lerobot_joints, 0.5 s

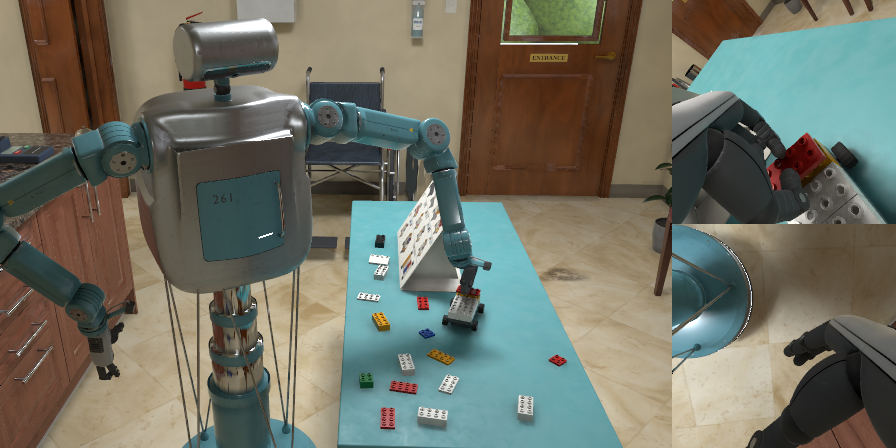R joints -14 74 -61 118 -138 46 -96, -3 -303 767, -73 41 -55, 45 -33 -83, 96, tips 15 -12 123, 21 106 124, 4 106 125. L joints 32 79 -86 84 54 -64 156, 182 629 781, 0 0 -100, 61 -79 0, 8, tips 18 -31 106, 18 -62 108, 6 -45 63. Torso joints 387. Base. Camera 1469 -447 1707, -82 42 -40, 46 89 0
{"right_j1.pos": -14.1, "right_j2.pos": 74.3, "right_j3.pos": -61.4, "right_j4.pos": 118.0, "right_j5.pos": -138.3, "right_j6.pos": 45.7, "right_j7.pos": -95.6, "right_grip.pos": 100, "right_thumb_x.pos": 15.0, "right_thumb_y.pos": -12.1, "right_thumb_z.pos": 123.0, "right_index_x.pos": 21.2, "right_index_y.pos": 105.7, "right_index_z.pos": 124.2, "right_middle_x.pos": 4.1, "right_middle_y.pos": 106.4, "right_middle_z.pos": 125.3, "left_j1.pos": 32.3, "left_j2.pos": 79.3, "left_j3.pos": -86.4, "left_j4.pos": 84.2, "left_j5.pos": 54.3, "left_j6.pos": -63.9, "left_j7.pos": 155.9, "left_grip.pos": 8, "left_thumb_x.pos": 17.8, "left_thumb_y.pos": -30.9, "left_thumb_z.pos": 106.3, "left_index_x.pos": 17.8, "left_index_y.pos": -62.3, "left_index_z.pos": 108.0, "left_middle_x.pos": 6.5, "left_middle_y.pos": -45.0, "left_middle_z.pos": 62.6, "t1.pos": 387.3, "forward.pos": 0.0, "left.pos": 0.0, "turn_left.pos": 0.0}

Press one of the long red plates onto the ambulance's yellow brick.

{"right_j1.pos": -14.1, "right_j2.pos": 74.2, "right_j3.pos": -61.4, "right_j4.pos": 118.1, "right_j5.pos": -138.4, "right_j6.pos": 45.9, "right_j7.pos": -95.5, "right_grip.pos": 100, "right_thumb_x.pos": 15.0, "right_thumb_y.pos": -12.0, "right_thumb_z.pos": 123.1, "right_index_x.pos": 21.2, "right_index_y.pos": 105.6, "right_index_z.pos": 124.3, "right_middle_x.pos": 4.0, "right_middle_y.pos": 106.3, "right_middle_z.pos": 125.3, "left_j1.pos": 31.9, "left_j2.pos": 77.2, "left_j3.pos": -86.3, "left_j4.pos": 81.0, "left_j5.pos": 55.3, "left_j6.pos": -63.3, "left_j7.pos": 155.8, "left_grip.pos": 0, "left_thumb_x.pos": 18.0, "left_thumb_y.pos": -38.3, "left_thumb_z.pos": 102.8, "left_index_x.pos": 19.3, "left_index_y.pos": -53.4, "left_index_z.pos": 103.7, "left_middle_x.pos": 6.5, "left_middle_y.pos": -45.0, "left_middle_z.pos": 62.1, "t1.pos": 387.2, "forward.pos": 0.0, "left.pos": 0.0, "turn_left.pos": 0.0}
